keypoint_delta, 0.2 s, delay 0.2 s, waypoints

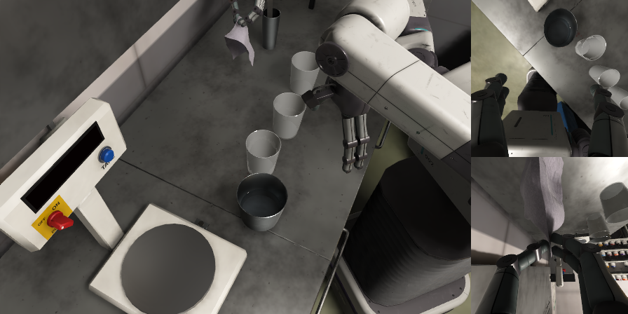R 13 630 909, -40 71 -58, 83 0 -56, 1, tips 0 -9 144, 12 9 145, -12 9 145. L 181 533 425, 0 100 0, -34 0 94, 126, tips 0 75 145, 12 -74 147, -12 -74 147. Camera 854, 0 82 57, 100 0 0

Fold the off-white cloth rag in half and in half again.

R500501499504500498496500503t500505498i500497499m500496499 L500500500500500500500500500
